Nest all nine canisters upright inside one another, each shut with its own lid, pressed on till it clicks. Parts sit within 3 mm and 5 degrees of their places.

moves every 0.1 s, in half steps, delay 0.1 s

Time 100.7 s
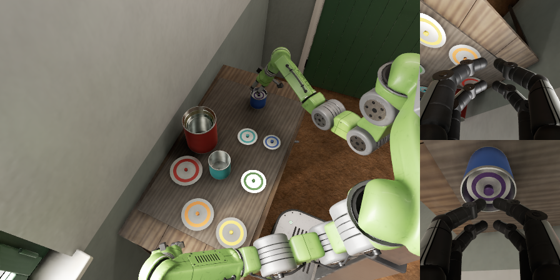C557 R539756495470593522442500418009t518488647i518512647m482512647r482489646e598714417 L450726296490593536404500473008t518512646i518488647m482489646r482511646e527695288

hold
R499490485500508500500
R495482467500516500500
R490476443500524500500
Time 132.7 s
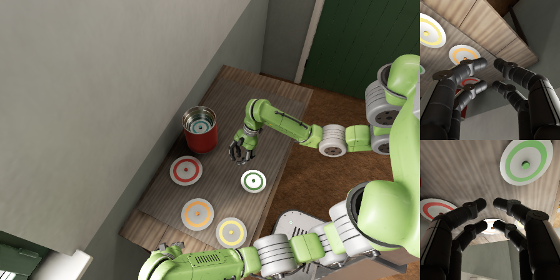C557 R512750390473593474570501429009t518488647i518512646m482512647r482488646e599720390 L450726296490593536404500473008t518512646i518488647m482489646r482511646e527695288

R553566449
R541562462
R526550476
R514536488e514520497 Le500498500
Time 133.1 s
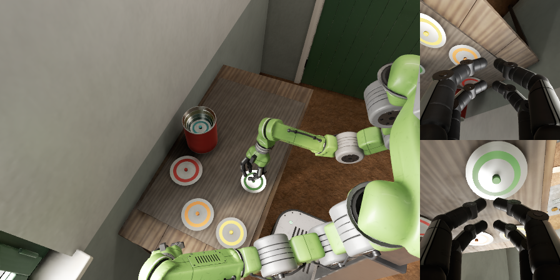C557 R523764379473593474570500429009t518488647i518512646m482512647r482488646e613726386 L450726296490593536404500473008t518512646i518488647m482489646r482511646e527695288

R505518497
hold
hold
hold
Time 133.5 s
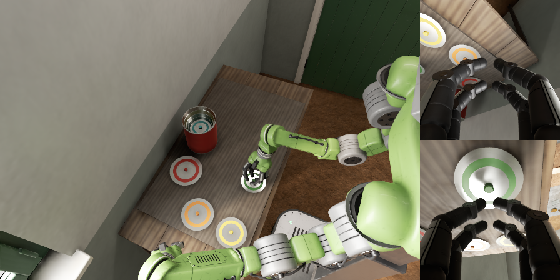C557 R524769377473593474570500429009t518488647i518512646m482512647r482488646e616729386 L450726296490593536404500473008t518512646i518488647m482489646r482511646e527695288

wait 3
R501500502
hold
hold
R503498501
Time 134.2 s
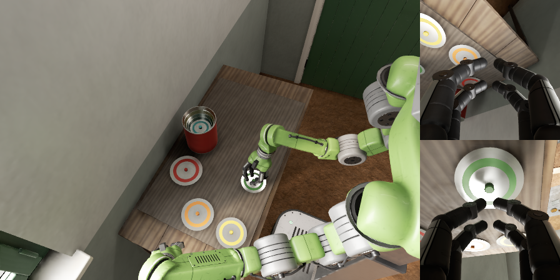C557 R524769378474593474570500429009t518488647i518512646m482512647r482488646e615729386 L450726296490593536404500473008t518512646i518488647m482489646r482511646e527695288

hold
R503506501
R503518501
R503524501
R503522501
R503518501
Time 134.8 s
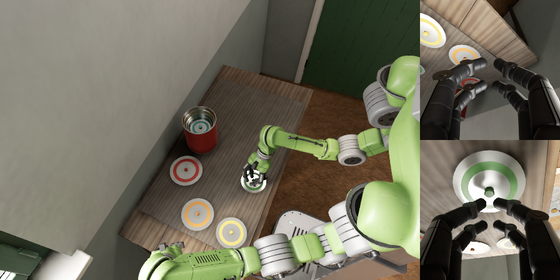C557 R524772378474593474571500429009t518488647i518512646m482512647r482488646e616730386 L450726296490593536404500473008t518512646i518488647m482489646r482511646e527695288

R503510501
R503504501
hold
hold
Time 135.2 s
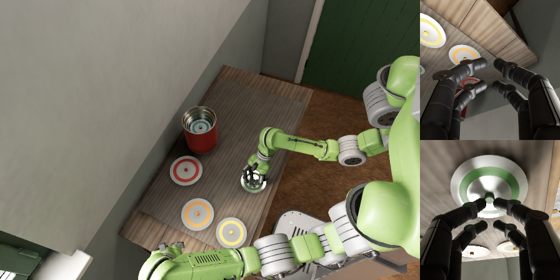C557 R524775378474593474571500429009t518488647i518512646m482512647r482488646e616730386 L450726296490593536404500473008t518512646i518488647m482489646r482511646e527695288

Rt500503500i500498500m500497500r500502500
Rt500505500i500496500m500495500r500505500
R502500499t500505500m500495500
Rt500505500i500496500m500494500r500505500
Rt500504500i500495500r500504500
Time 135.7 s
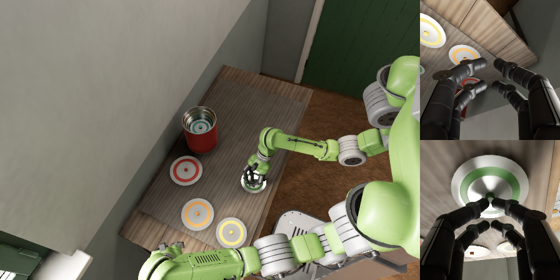C557 R524775378474593474570500429002t518492647i518510647m482508647r482492647e616730386 L450726296490593536404500473008t518512646i518488647m482489646r482511646e527695288

Rt500505497i500493497m500493496r500507497
Rt500514492i500479489m500480488r500520489
Rt500522486i500468479m500469478r500531479
Rm500470480
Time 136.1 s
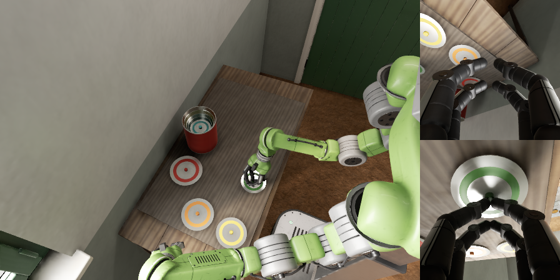C557 R524775377474593474570500429000t518493647i518509647m482505646r482494646e616730386 L450726296490593536404500473008t518512646i518488647m482489646r482511646e527695288

Rt501524485i500467478m500469479r500531479
Rt501525485i500466477m500468478r500532478
hold
R503498501
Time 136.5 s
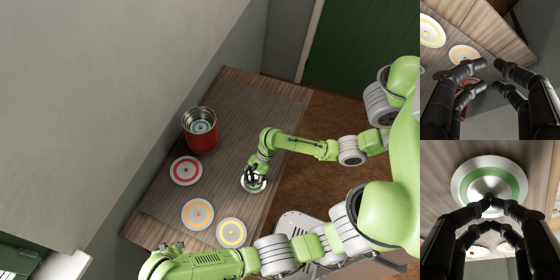C557 R524775378474593474570500429000t518494647i518509647m482505645r482495645e616730386 L450726296490593536404500473008t518512646i518488647m482489646r482511646e527695288

R503484501
R499466503t500522486i500469480m500471481r500529481
R487440515t500516491i500477487m500479488r500521488
R474424528t500512494i500483492m500485493r500514493
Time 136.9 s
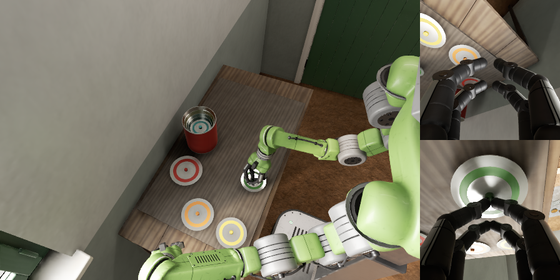C557 R524771378474593474570500429000t518494646i518509647m482505645r482495645e616730386 L450726296490593536404500473008t518512646i518488647m482489646r482511646e527695288

R459414543t501513493i500481490m500483491r500516491
R451414551t501511494i500483491m500485492r500515492
R445414556
R443416557
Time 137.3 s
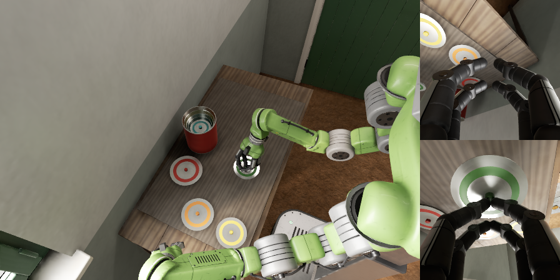C557 R515753387474593474571500429000t518494646i518509647m482505646r482494646e604723388 L450726296490593536404500473008t518512646i518488647m482489646r482511646e527695288

R442418558
R442420560
R442422562
R438426564t500513493i500482490m500483491r500517491
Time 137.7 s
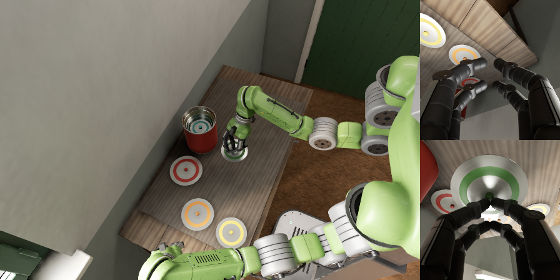C557 R502737399474593473571500429000t518493646i518509647m482505646r482494646e588712394 L450726296490593536404500473008t518512646i518488647m482489646r482511646e527695288

R434432566
R433440568t500516492i500478488m500480489r500520489
R430452575t500518490i500475485m500476486r500523486
R427468578t500520489i500471483m500473484r500527484
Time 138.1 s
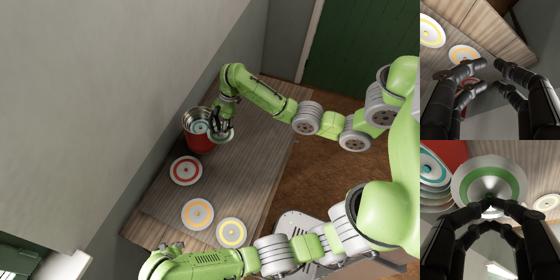C557 R488723413474593473571499429000t518494646i518509647m482505646r482494646e572699403 L450726296490593536404500473008t518512646i518488647m482489646r482511646e527695288

R424484580t500522487i500468480m500470481r500529481
R427500578t501525485i500465477m500468478r500532478
R440520568
R454538552
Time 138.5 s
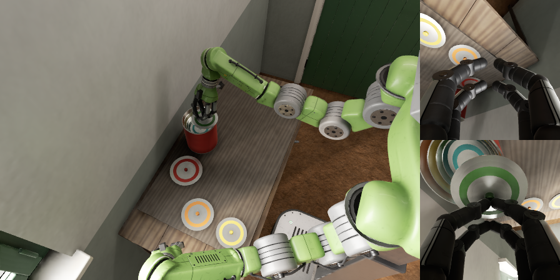C557 R472721429475593473571499430000t518494646i518509647m482504645r482495645e556687414 L450726296490593536404500473008t518512646i518488647m482489646r482511646e528695288

R473542531
R488536517
R498522505
Rt500522487i500468480m500471481r500529481
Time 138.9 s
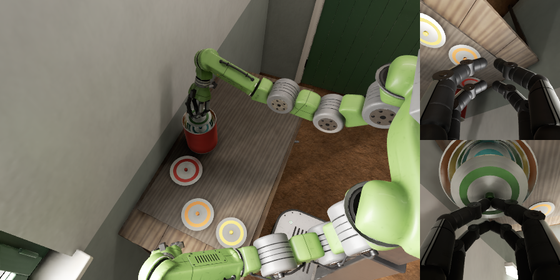C557 R466728435474593473571499429000t518494646i518509647m482504645r482495645e551686418 L450726296490593536404500473008t518512646i518488647m482489646r482511646e528695288

R504502498t500516491i500477487m500479488r500521488
Rt500511495i500483492m500486493r500515493
hold
hold
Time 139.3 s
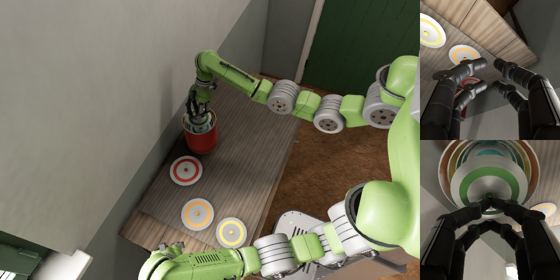C557 R466729435474593474571500429000t518494646i518509647m482505646r482494646e551687418 L450726296490593536404500473008t518512646i518488647m482489646r482511646e528695288

R504512500m500485492
R504526500
R504536500
R503538501
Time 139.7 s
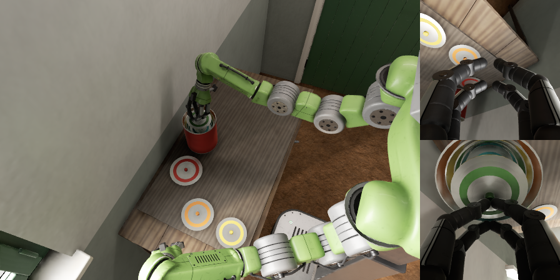C557 R466733435474593474571500429000t518494646i518509647m482505646r482494646e551688418 L450726296490593536404500473008t518512646i518488647m482489646r482511646e528695288

R504542500
R504540500
R504532500
R503522501
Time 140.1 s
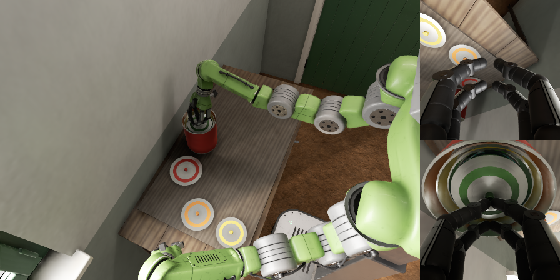C557 R466741435474593474571500429000t518494646i518509647m482505646r482494646e552693418 L450726296490593536404500473008t518512646i518488647m482489646r482511646e528695288

R503516501
R504516500
R504516500
R506520499
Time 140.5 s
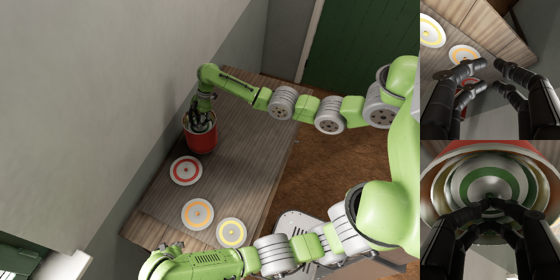C557 R466745435473593474570500429000t518494646i518509647m482505646r482494646e552694418 L450726296490593536404500473008t518512646i518488647m482489646r482511646e528695288

R506528499t501514493i500480489m500481490r500519490
R506534499t501517491i500476487m500478487r500522487
R508534498t501519490i500473485m500475485r500525485
R508534498t501521488i500469482m500472482r500528482
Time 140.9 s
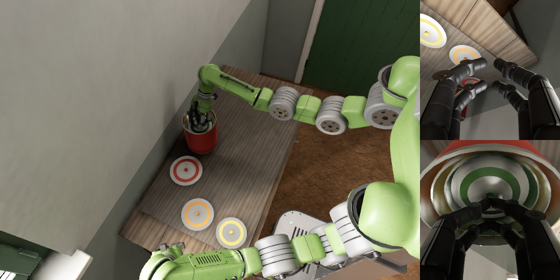C557 R466745435472593475570502429000t518494646i518510646m482505646r482494646e552695418 L451726296490593536404500473008t518512646i518488647m482489646r482511646e527695288

Rt501523486i500466479m500469479r500531479
Rt501524485i500465477m500468477r500532478
R508532498
R506522499m500468478
R503512501
R503504501
